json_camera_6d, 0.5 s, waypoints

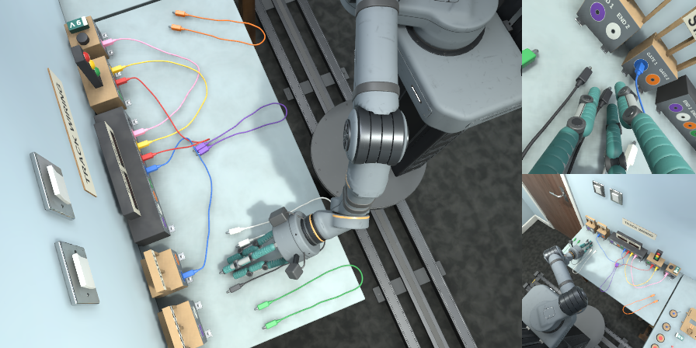R -61 211 1037, -81 45 37, -44 -6 -90, 26. Base. Camera 1078, 0 -26 -96
{"arm": {"position": [-0.061, 0.211, 1.037], "rotation": [0.382, 0.892, -0.243, -0.437, -0.058, -0.897], "gripper": 0.026}, "base": [0.000, 0.000, 0.000]}

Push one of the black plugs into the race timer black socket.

{"arm": {"position": [-0.061, 0.212, 1.040], "rotation": [0.384, 0.891, -0.241, -0.439, -0.054, -0.897], "gripper": 0.000}, "base": [0.000, 0.000, 0.001]}
